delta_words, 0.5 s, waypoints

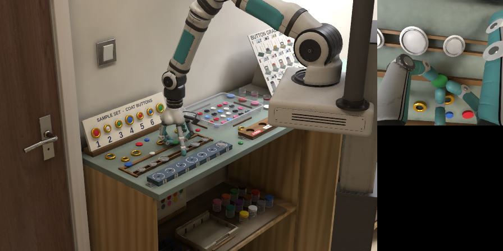R -56 940 1993, 0 100 0, -100 0 1, 22, tips 0 -19 132, 104 -34 137, 11 15 132, -11 16 133, -104 -34 137. Base. Camera 955, 0 40 92, 100 1 0

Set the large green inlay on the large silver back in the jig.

R right 99 up 30 near 16 cw 22 close 15t500502498i496501503m498498498r502497498l505501503 B500500500
